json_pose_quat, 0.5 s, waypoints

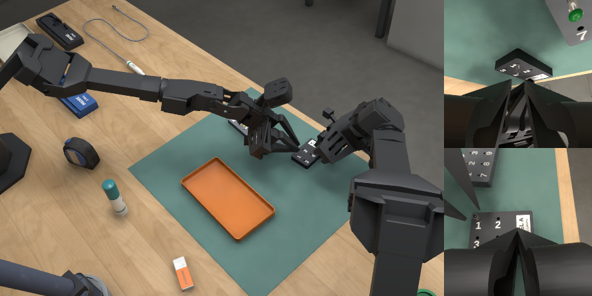R 541 -131 23, 4 58 -81, 100 -8 -1, 0. L 499 -97 44, 44 -63 -64, 82 57 0, 14. Camera -20 -423 726, 46 49 -74, 64 -76 -10
{"right": {"position": [0.541, -0.131, 0.023], "rotation": [0.211, -0.700, -0.646, -0.222], "gripper": 0.000}, "left": {"position": [0.499, -0.097, 0.044], "rotation": [0.374, 0.419, 0.804, -0.196], "gripper": 0.014}}

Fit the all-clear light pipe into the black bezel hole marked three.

{"right": {"rotation": [0.209, -0.699, -0.646, -0.223]}, "left": {"position": [0.499, -0.097, 0.032], "rotation": [0.371, 0.419, 0.805, -0.195]}}
